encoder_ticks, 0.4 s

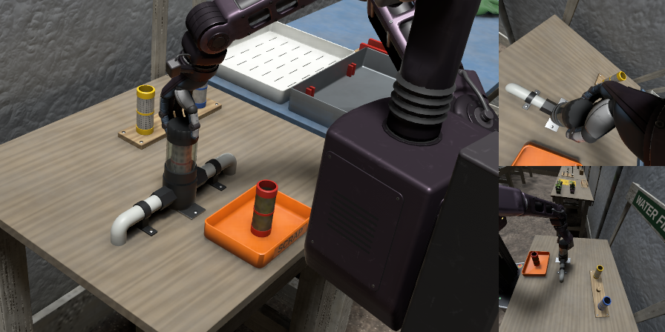R joints 123 20 -127 102 99 -56 74, 486 -25 157, -33 0 -94, 94 2 -33, 51, tips 13 9 104, 18 73 105, 3 73 105, -11 66 102, -24 68 92. Torso joints 608. Camera -293 624 765, 57 -61 -55, -67 -73 11
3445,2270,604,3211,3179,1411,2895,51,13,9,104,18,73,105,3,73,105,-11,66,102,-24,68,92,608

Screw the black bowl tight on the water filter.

3448,2194,590,3158,3271,1247,3508,36,16,48,93,16,49,101,5,57,102,-11,66,102,-23,68,92,608
